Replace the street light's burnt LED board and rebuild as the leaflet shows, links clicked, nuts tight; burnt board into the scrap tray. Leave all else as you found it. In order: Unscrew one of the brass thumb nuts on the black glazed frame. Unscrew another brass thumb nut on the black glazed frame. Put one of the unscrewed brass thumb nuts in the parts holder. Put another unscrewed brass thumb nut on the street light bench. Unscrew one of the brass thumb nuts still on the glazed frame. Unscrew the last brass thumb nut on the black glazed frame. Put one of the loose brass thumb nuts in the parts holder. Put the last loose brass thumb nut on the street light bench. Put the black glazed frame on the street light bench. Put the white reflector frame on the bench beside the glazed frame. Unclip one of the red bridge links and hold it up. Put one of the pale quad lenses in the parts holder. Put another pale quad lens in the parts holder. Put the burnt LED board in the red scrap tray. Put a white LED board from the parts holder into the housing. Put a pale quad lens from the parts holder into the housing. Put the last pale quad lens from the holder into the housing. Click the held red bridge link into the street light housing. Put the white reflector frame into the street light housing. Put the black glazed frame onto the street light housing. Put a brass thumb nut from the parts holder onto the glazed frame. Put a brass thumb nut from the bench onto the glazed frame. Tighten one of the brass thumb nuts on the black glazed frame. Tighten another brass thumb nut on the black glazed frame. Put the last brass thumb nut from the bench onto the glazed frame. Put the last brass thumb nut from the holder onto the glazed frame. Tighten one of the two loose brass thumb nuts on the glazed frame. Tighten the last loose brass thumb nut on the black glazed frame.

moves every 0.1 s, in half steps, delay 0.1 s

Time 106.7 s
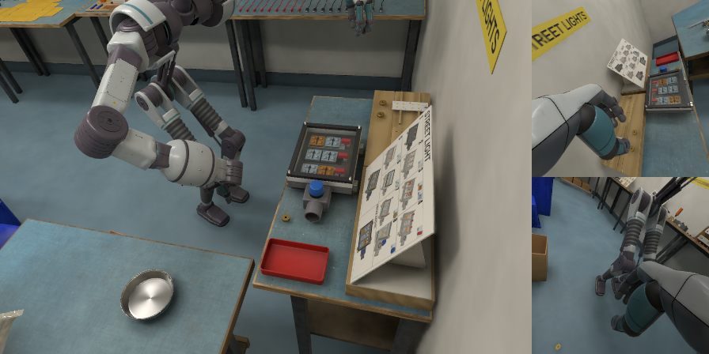C545 R426788508499600500460499591034t521531653i533585655m509585654e369655458 L561652568501600500469500595034t521469653i534414655m509414654e536608705

R483622473e532568513
R481622472e529570516
R483622471e530576519
R483622473e527580524
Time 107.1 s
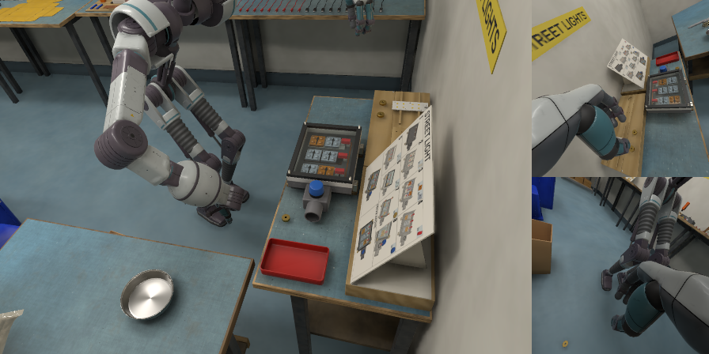C545 R423811504500600500460499591034t521531653i533585655m509585654e377670461 L561652568501600500469500595034t521469653i534414655m509414654e536607705

R485622473e526586531
R485622473e526590537
R485622473
R485616475e504600549
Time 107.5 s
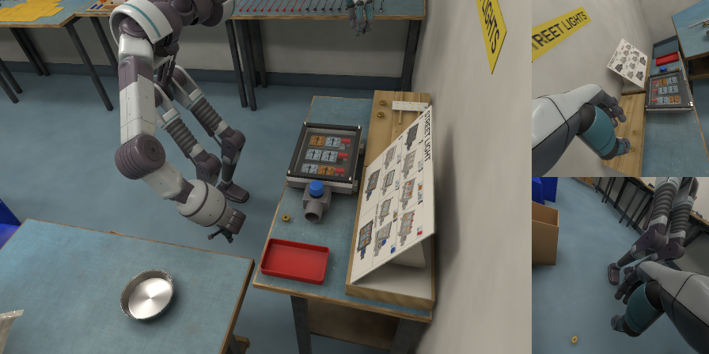C545 R419840497499600501460499592034t521531653i533585655m509585654e383688467 L561652568501600500469500595034t521469653i534414655m509414654e536607705

R486606479
R487582483
R493554487
R498526492
